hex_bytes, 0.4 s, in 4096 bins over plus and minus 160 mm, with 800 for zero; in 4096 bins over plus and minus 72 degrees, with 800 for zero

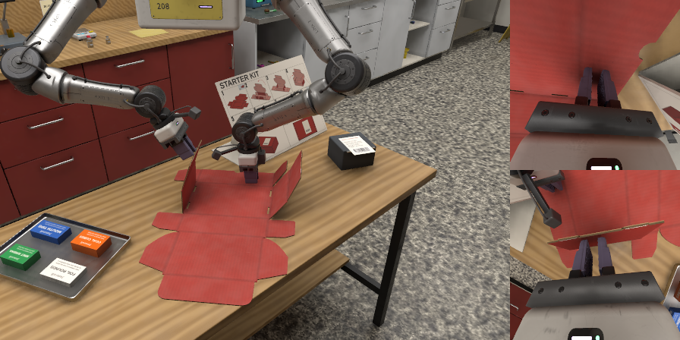R -193 590 1033, 50 86 -7, -13 0 -99, 13. L -12 724 1104, 8 100 -1, 12 0 99, 13. Base. Camera 740, 0 53 85, 100 0 0

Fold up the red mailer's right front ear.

3BC4696268086C57FFDBB800800800800800800DBB800800800
